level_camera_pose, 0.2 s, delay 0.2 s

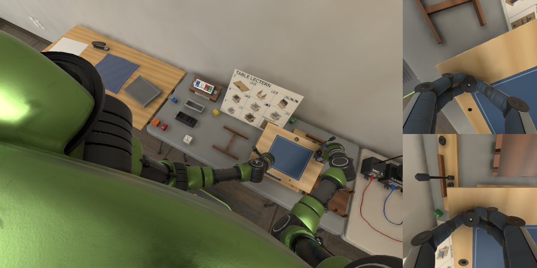R 605 845 275, 17 94 30, -38 34 -86, 16, tips 0 -17 144, 12 16 146, -12 16 146. L 316 904 253, 16 94 30, 83 -29 47, 16, tips 0 17 144, 12 -16 145, -12 -15 145. Base. Camera 1792, 0 91 41, 100 0 0
R651711319517594530462534414016t500500500i500500500m500500500 L579726313516594530583471547016t500500500i500500500m500500500 B500500500

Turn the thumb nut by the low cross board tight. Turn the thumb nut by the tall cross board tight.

R651711319517594530468534411016t500499500i500501500m500501500 L579726313517594530580469552016t500501500i500499500m500499500
